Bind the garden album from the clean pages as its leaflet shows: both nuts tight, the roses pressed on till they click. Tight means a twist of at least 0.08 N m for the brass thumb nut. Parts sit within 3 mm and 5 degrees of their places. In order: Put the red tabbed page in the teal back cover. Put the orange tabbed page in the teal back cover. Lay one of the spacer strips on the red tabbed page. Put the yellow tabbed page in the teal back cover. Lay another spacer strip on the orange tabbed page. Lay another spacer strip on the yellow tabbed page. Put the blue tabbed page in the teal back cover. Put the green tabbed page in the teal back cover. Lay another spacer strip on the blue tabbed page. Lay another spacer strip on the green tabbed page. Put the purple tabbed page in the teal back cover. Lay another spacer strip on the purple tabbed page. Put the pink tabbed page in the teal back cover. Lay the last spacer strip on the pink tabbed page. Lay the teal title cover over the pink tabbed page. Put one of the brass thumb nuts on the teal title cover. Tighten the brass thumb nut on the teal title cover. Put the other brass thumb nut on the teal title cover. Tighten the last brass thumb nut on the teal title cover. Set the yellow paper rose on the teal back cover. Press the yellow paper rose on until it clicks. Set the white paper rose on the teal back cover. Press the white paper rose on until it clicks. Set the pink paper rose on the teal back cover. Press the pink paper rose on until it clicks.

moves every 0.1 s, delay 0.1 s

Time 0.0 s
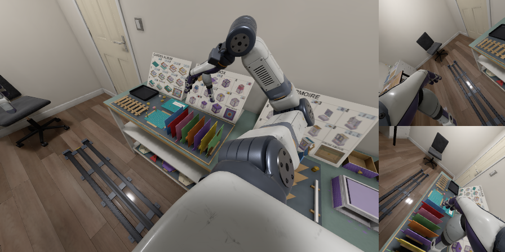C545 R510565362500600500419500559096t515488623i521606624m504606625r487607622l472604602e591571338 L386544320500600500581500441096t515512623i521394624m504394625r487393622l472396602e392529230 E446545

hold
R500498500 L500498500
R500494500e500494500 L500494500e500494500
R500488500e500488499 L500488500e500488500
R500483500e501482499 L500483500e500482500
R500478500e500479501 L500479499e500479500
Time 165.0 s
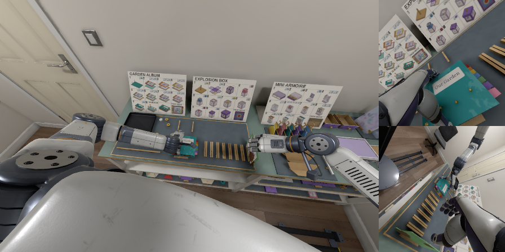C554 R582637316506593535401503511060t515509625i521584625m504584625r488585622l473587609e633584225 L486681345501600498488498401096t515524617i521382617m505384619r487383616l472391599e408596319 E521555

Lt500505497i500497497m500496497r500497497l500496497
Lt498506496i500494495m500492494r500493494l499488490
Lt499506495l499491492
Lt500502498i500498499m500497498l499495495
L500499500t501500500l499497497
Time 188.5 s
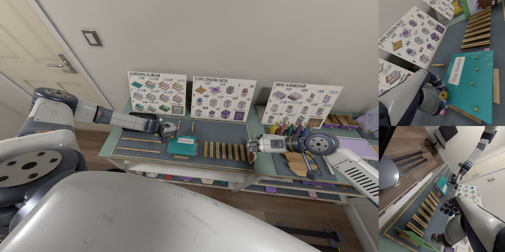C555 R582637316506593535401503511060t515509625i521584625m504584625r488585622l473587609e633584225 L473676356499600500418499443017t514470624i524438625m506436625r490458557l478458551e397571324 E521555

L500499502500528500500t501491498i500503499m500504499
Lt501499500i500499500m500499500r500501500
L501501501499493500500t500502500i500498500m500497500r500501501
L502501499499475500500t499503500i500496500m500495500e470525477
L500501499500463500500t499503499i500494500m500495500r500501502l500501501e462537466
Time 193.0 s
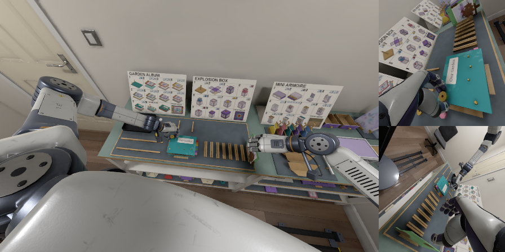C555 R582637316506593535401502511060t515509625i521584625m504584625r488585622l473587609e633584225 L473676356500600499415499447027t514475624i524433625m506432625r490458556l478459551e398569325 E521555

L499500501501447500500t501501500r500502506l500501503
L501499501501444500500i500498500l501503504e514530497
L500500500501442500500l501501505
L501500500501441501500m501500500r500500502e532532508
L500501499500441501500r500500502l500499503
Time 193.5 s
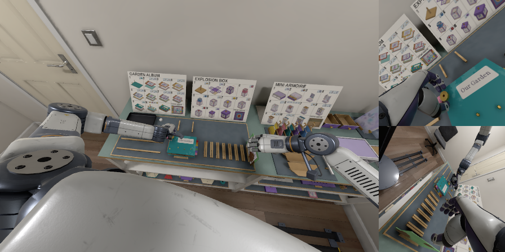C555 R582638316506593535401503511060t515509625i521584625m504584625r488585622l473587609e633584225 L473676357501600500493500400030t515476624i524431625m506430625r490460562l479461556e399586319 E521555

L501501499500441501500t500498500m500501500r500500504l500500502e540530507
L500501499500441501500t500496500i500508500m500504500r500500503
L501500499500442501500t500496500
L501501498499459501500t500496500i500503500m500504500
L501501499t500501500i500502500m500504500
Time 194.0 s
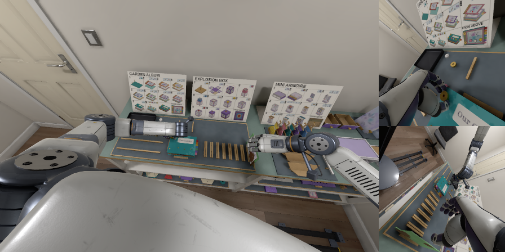C555 R582637316506593535401503511060t515509625i521584625m504584625r488585622l473587609e633584225 L472676356501600501583500444023t515473624i524436625m506434625r490460566l478461559e418601321 E521555

Lt500498500i499501500m500501500
L500500500500503500500t501493498i499504499m500502499r500500497l501500498
L500500500500519500500m500501499e489490503
L500500500500540500500t501492498m500502499r500500497l501500497
L500500500500553500500t500492498i499505499m500503499r500500497
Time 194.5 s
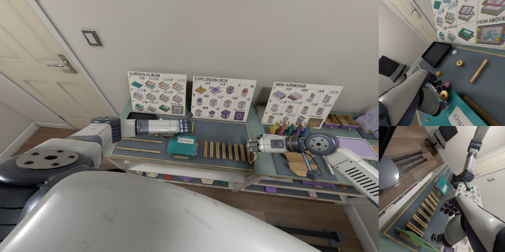C555 R582637316506593535401503511060t515509625i521584625m504584625r488585622l473587609e633584225 L473676356500600500586500449020t515471624i524436625m506436625r490460564l479461558e420601321 E521555

L499500500500557500500t500490498i499505499m500504499l501500498e462472498
L499500500500558500500t500488497i499506498m500504498r500500497l500500498
L500500500500558500500t500486496i499506498m500505498l500500498e464468494
L500500500500558499500t500485496i499507498r500499497l500499498
L499500500500558499500r500499497l500499498e474467496
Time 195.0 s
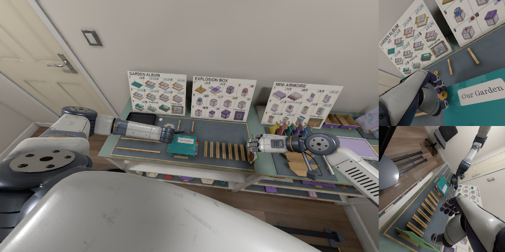C555 R582637316506593535401502511060t515509625i521584625m504584625r488585622l473587609e633584225 L473676356499600500505500400018t516470624i523437625m506436624r490460560l479461554e402588320 E521555

L499500500500556499500l500499498
L500500500499553499500t500486496r500499498l500499498
L501500500499548499500
L501500501500542499500
L502500501500538499500t500487496r500498499
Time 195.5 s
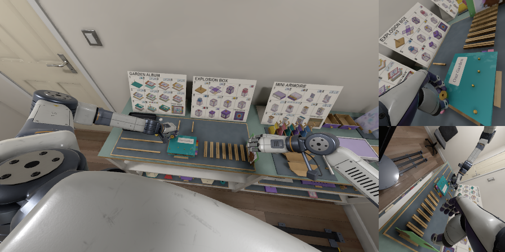C555 R582637316506593535401503511060t515509625i521584625m504584625r488585622l473587609e633584225 L473676356499600499421499439018t515470624i523437625m506436624r490459557l478459551e396572322 E521555

L501500502500532500500t500490498i500505499m500504499r500499500
L500500502500518500500t500497499i500501500m500501500
L501500501500502500500t500501500i500498500m500498500r500501500
L501501500500482500500t500502500i499496500m500496500r500501500
L501501499499468500500t500502500i500495500m500495500e465530471
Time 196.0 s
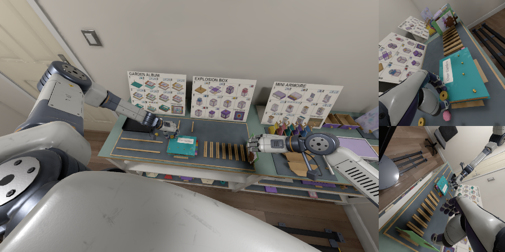C555 R582637316506593535401502511060t515509625i521584625m504584625r488585622l473587609e632584225 L472676356500600500403500477021t515473624i524437625m506436624r490458556l478459551e407560333 E521555

L499501499499460500500m500497500
L500499502501454500500t500501499i500497500r500501502l500501501e477538469
L498499502501450501500t500502500i500498500m500499501r500501504l500501503
L500498502501447500500
L500500501501444500500r500500506l501501506e517531499
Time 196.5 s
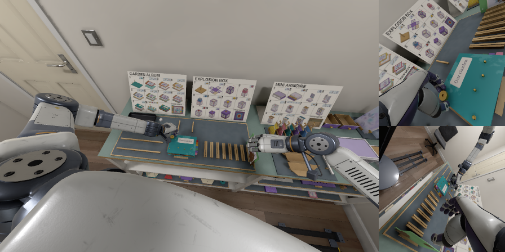C555 R582637316506593535401503511060t515509625i521584625m504584625r488585622l473587609e633584225 L473676356500600499442499419028t515475624i523432625m506431625r490460558l478460552e395577320 E521555

L500500500501442500500i500499500l501501504
L501500500501442500500r500500504l500500503
L500501499500441501500l500500502e538532507
L501501499500441501500t500495500i500504500m500505500r500500502
L501500499500441501500
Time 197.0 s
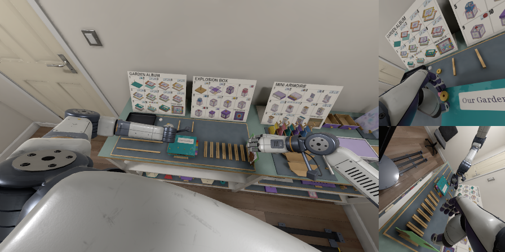C555 R582637316506593535401503511060t515509625i521584625m504584625r488585622l473587609e633584225 L472676356501600500538500408031t515476624i523430625m506431625r490460565l478461558e407593320 E521555

L500501498499444501500t500495500i500504500m500505500e538525501
L500501499499463501500t501500500i500504500m500504500
Lt501500500i500502500m500501500
Lt501494499m500503499r500500499
L501500499500504500500t501488497i500502499m500505498r500500497l500500497
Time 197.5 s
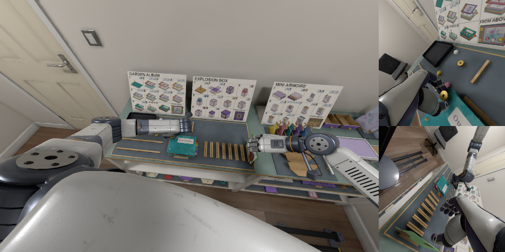C555 R582637316506593535401503511060t515509625i521584625m504584625r488585622l473587609e632584225 L472676356500600500591500458022t515473625i523436625m506436626r490460566l479461559e421603321 E521555

L501500500500523500500t501488497i500504499l501500497
L500500501500543500500t500488497i499506498m500507497r500500497e472481501
L500499501500555500500t500489497r500500497l501499498
L500499500500557500500t501488497l500500498e462471498
L500500500500558500500t501486496m499508497r499500497l500500498
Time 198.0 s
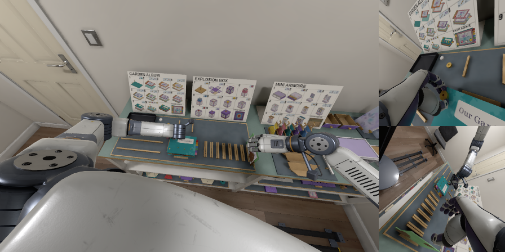C555 R582637316506593535401502511060t515509625i521584625m504584625r488585622l473587609e633584225 L473676356500600500558500419018t515471624i523437625m507437625r491460562l479460556e412596321 E521555

L500500500500557499500t501484496i499506499m499509497r499500497l500500498
L500499500500558499500t501483495i499506498l500499498e469467494
L500499500500557499500i499507498r500499497l500499498
L500500500500556499500
L501500500499553499500e498469512
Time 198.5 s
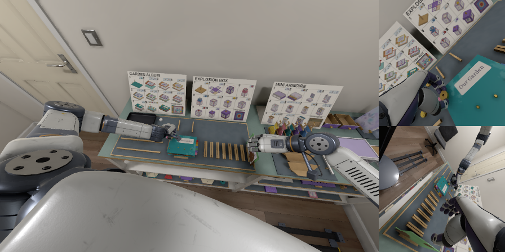C555 R582637316506593535401503511060t515509625i521584625m504584625r488585622l473587609e633584225 L473676356499600500460500408018t515470624i523437625m506437625r490460558l478459552e396581319 E521555

L501500500499546499500r500499499l500499499
L502500500500540499500
L502500501500536499500
L501499501500529500500r500498499
L500499501500516501500
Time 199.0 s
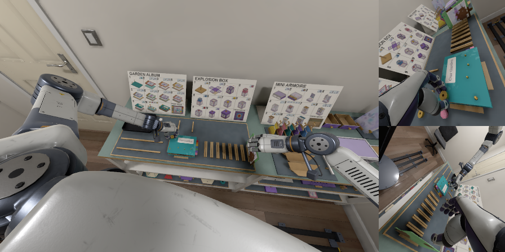C555 R582637316506593535401503511060t515509625i521584625m504584625r488585622l473587609e633584225 L473676356501600500406501466018t515471624i523438625m506438625r490458556l478458551e403564330 E521555

hold
L501500500499501500500
hold
hold
hold
